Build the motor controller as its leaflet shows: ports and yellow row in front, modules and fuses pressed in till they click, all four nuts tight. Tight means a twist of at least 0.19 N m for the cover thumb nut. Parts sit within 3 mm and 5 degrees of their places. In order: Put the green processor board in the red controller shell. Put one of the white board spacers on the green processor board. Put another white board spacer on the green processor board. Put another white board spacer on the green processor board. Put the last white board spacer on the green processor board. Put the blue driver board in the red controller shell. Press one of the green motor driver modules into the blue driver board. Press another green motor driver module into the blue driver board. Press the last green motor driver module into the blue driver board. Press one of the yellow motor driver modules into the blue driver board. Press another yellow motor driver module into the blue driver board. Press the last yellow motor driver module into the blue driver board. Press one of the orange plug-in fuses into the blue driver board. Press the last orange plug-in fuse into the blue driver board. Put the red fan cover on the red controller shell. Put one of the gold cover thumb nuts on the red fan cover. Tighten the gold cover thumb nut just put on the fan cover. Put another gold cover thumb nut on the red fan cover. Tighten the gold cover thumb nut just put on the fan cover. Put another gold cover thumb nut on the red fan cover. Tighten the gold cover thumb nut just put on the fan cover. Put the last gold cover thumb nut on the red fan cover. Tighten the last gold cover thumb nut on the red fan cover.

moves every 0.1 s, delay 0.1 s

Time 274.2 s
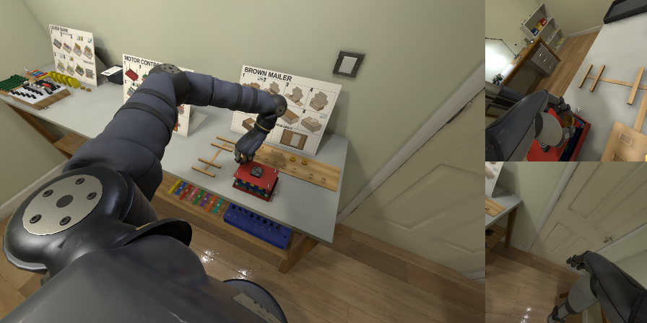C551 R634573226500600500562500578096t515488623i521606624m504606625r487607622l472604602e603584156 L501633369504600501587496549015t515468624i525437625m506437625r490458556l478459551e455555357 E538550

L500499499500502501500t500476490i497515494m500511495
Lt500475490
hold
L500499499501499501500t500485495i498510497m500507497
Lt500497500i499502500m500501500
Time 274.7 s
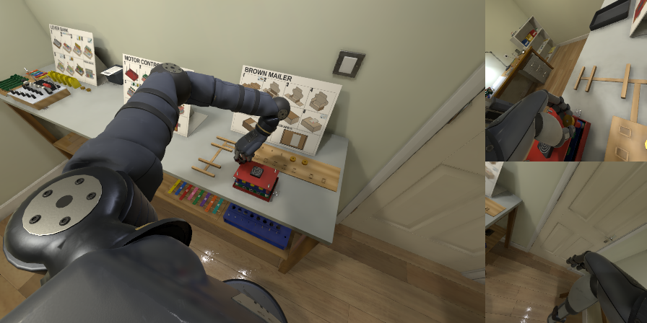C551 R634573226500600500562500578096t515488623i521606624m504606625r487607622l472604602e603584156 L501633369503600500591497542016t515468624i525437625m506437625r490458556l478459551e456554357 E538550

L500499499501497500500t500501500i500499500m500499500
L500499499501495500500t500502500i499498500m500498500
L500500500500486500500t499503499i499497499m500497499
L499500500500468500500t499506500i499496500m500495500r500501501l500501501
L499500501500454500500i499496500r500503503l500501504e489506500
